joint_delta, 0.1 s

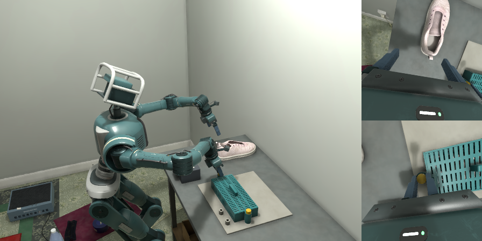R joints 100 36 -109 101 -102 65 57, 530 -131 77, 35 6 -94, 22 -98 2, 22. L joints 84 31 -67 93 -116 103 70, 555 153 184, 36 9 -93, 26 -97 1, 110. Torso joints 306. Base. Camera 205 -1525 1133, 8 88 -46, 99 -11 -4

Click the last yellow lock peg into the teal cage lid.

R505497490500503494502516 L499500500500499499500500 T501 B500500500
